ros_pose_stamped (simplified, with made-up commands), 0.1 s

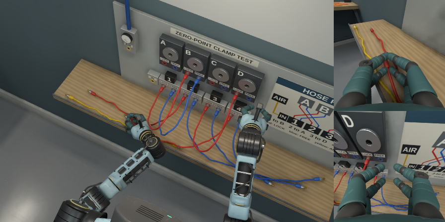R 666 -114 323, 84 11 -53, 13 -99 0, 17, tips 19 -17 131, 19 17 131, -19 17 131, -19 -17 131. L 605 348 27, 52 76 -40, 83 -56 2, 0, tips 19 2 131, 19 -6 133, -19 -12 129, -19 6 132. Base. Camera -162 -157 1559, 48 22 -85, 44 -90 2
right_pose: {position: {x: 0.6662, y: -0.1138, z: 0.3231}, orientation: {x: -0.873, y: -0.055, z: -0.484, w: 0.031}}
right_gripper: {position: 0.0170}
right_thumb: {thumb_x: 0.0186, thumb_y: -0.0167, thumb_z: 0.1308}
right_index: {index_x: 0.0186, index_y: 0.0165, index_z: 0.1310}
right_middle: {middle_x: -0.0186, middle_y: 0.0169, middle_z: 0.1309}
right_ring: {ring_x: -0.0186, ring_y: -0.0165, ring_z: 0.1310}
left_pose: {position: {x: 0.6054, y: 0.3477, z: 0.0274}, orientation: {x: -0.736, y: -0.396, z: -0.488, w: 0.251}}
left_gripper: {position: 0.0000}
left_thumb: {thumb_x: 0.0186, thumb_y: 0.0023, thumb_z: 0.1311}
left_index: {index_x: 0.0186, index_y: -0.0062, index_z: 0.1334}
left_middle: {middle_x: -0.0186, middle_y: -0.0116, middle_z: 0.1294}
left_ring: {ring_x: -0.0186, ring_y: 0.0063, ring_z: 0.1319}
base: {forward: 0.0000, left: 0.0000, turn_left: 0.000}

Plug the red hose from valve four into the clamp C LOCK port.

right_pose: {position: {x: 0.6669, y: -0.1130, z: 0.3228}, orientation: {x: -0.873, y: -0.056, z: -0.484, w: 0.030}}
right_gripper: {position: 0.0173}
right_index: {index_x: 0.0186, index_y: 0.0169, index_z: 0.1307}
right_middle: {middle_x: -0.0186, middle_y: 0.0170, middle_z: 0.1306}
left_pose: {position: {x: 0.6036, y: 0.3494, z: 0.0236}, orientation: {x: -0.739, y: -0.394, z: -0.483, w: 0.255}}
left_thumb: {thumb_x: 0.0186, thumb_y: -0.0294, thumb_z: 0.1064}
left_index: {index_x: 0.0186, index_y: 0.0419, index_z: 0.0873}
left_middle: {middle_x: -0.0186, middle_y: 0.0283, middle_z: 0.0975}
left_ring: {ring_x: -0.0186, ring_y: -0.0377, ring_z: 0.0899}
